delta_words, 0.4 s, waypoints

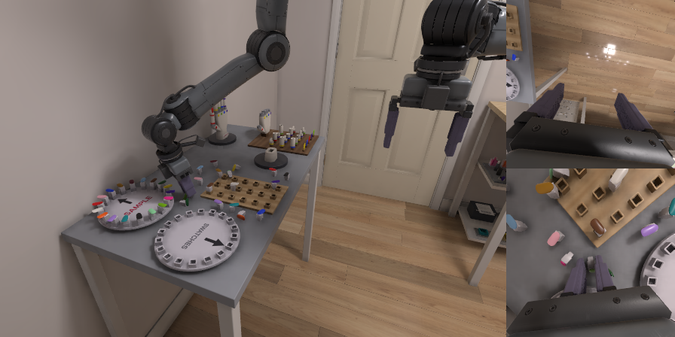R -202 446 708, 21 97 15, 59 0 -80, 20. L 309 212 488, 0 100 0, 92 0 -40, 94. Base. Camera 477, -1 47 88, 100 2 0

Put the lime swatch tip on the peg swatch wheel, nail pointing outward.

R right 0 close 20 L right 0 B500500500
